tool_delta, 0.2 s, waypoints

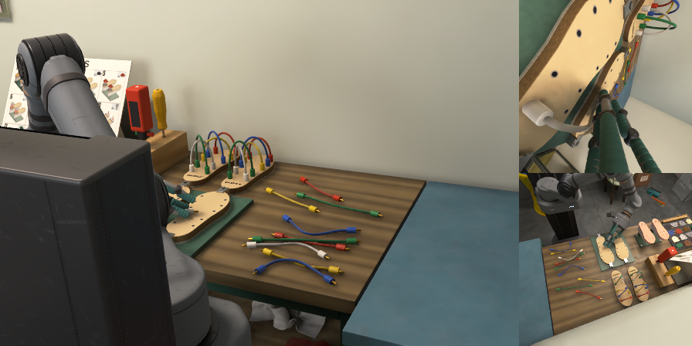R -185 546 1156, 84 54 11, 16 -42 89, 22. Base. Camera 598, -2 39 92, 100 6 0

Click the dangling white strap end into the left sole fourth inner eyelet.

R502499501500500500501
